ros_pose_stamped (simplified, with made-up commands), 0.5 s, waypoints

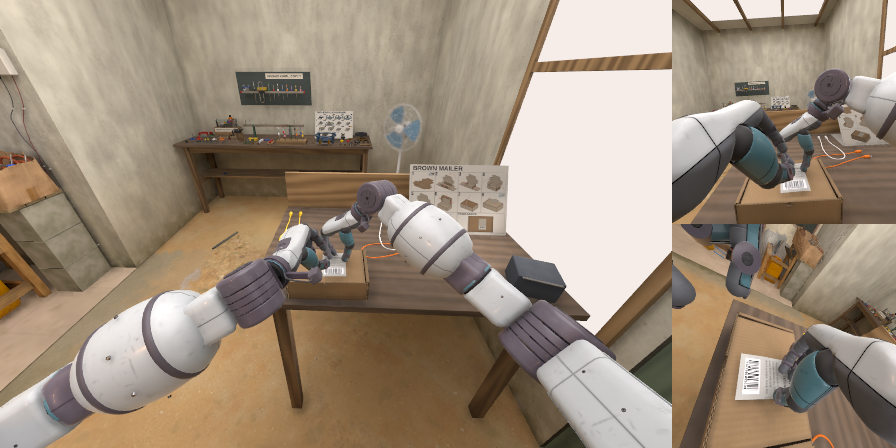R 844 -7 918, 2 -5 -100, 44 90 -4, 26, tips 21 36 154, 29 85 156, 6 80 155. L 708 34 1028, 51 -47 -72, -85 -20 -48, 10, tips 22 -36 153, 23 -80 155, 9 -54 93. Base. Head 0 31. Camera 225 0 1414, 85 0 -52, 0 -100 0
right_pose: {position: {x: 0.8439, y: -0.0071, z: 0.9177}, orientation: {x: 0.225, y: 0.974, z: -0.023, w: 0.017}}
right_gripper: {position: 0.0261}
right_thumb: {thumb_x: 0.0214, thumb_y: 0.0359, thumb_z: 0.1535}
right_index: {index_x: 0.0294, index_y: 0.0846, index_z: 0.1557}
right_middle: {middle_x: 0.0056, middle_y: 0.0801, middle_z: 0.1546}
left_pose: {position: {x: 0.7081, y: 0.0337, z: 1.0284}, orientation: {x: -0.677, y: 0.631, z: -0.377, w: 0.001}}
left_gripper: {position: 0.0104}
left_thumb: {thumb_x: 0.0220, thumb_y: -0.0363, thumb_z: 0.1533}
left_index: {index_x: 0.0235, index_y: -0.0798, index_z: 0.1546}
left_middle: {middle_x: 0.0086, middle_y: -0.0543, middle_z: 0.0926}
base: {forward: 0.0000, left: 0.0000, turn_left: 0.000}
head: {pan: 0.000, tilt: 0.550}

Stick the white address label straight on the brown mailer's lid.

right_pose: {position: {x: 0.8328, y: -0.0066, z: 0.9126}, orientation: {x: 0.224, y: 0.974, z: -0.029, w: 0.011}}
right_gripper: {position: 0.0254}
right_thumb: {thumb_x: 0.0215, thumb_y: 0.0360, thumb_z: 0.1536}
right_index: {index_x: 0.0300, index_y: 0.0821, index_z: 0.1548}
right_middle: {middle_x: 0.0056, middle_y: 0.0800, middle_z: 0.1541}
left_pose: {position: {x: 0.7088, y: 0.0340, z: 1.0279}, orientation: {x: -0.678, y: 0.631, z: -0.377, w: 0.001}}
left_thumb: {thumb_x: 0.0218, thumb_y: -0.0364, thumb_z: 0.1533}
left_index: {index_x: 0.0234, index_y: -0.0797, index_z: 0.1545}
left_middle: {middle_x: 0.0086, middle_y: -0.0545, middle_z: 0.0922}
